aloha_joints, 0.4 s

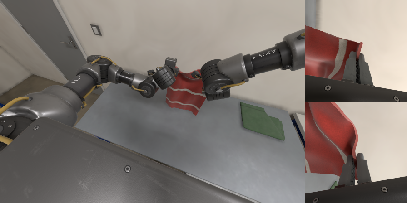R joints 113 1 -130 113 -75 -56 121, 639 -102 1250, 92 0 -38, 38 0 92, 7. L joints 73 23 -99 114 54 -92 134, 639 98 1250, 93 1 -37, 37 0 93, 3. Torso joints 940. Base. Head 20 54. Camera 119 25 1626, 55 20 -81, 34 -94 0
[1.280, 0.403, -1.733, 1.997, 0.951, -1.604, 2.339, 0.03, 1.969, 0.014, -2.271, 1.976, -1.302, -0.980, 2.113, 0.06, 0.940, 0.000, 0.000, 0.000, 0.350, 0.948]

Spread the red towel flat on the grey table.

[1.281, 0.403, -1.734, 1.997, 0.951, -1.604, 2.341, 0.01, 1.969, 0.013, -2.271, 1.976, -1.303, -0.980, 2.115, 0.07, 0.940, 0.000, 0.000, 0.000, 0.347, 0.948]
